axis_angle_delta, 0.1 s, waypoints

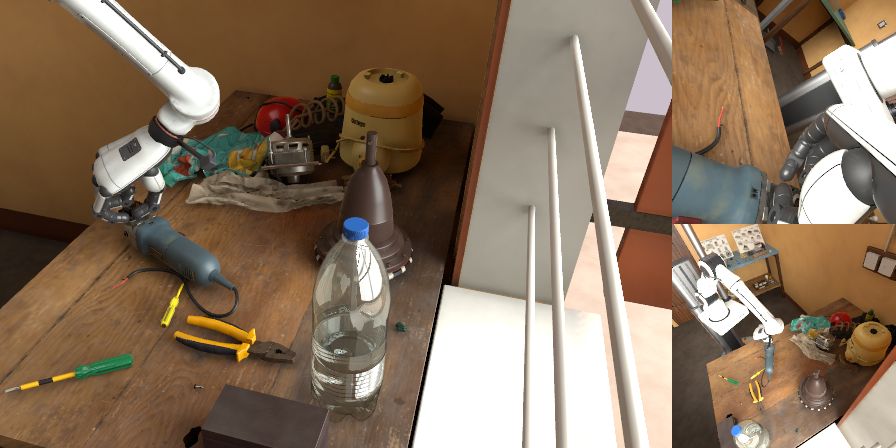R 483 54 824, -12 27 -96, -93 -36 1, 0, tips 24 54 155, 26 80 157, 9 62 104, -14 58 91, -31 58 81. Base. Camera 711 -999 1511, 14 81 -56, 99 -15 3

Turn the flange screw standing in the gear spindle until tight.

position: 0.0 0.1 0.0; rotation: -0.80 0.05 -0.60 0.2; thumb: 0.1 -0.1 -0.1; index: 0.1 -0.1 0.0; middle: 0.0 0.0 0.0; ring: 0.0 -0.1 0.2; little: 0.0 0.0 0.0
base: 0.0 0.0 0.0
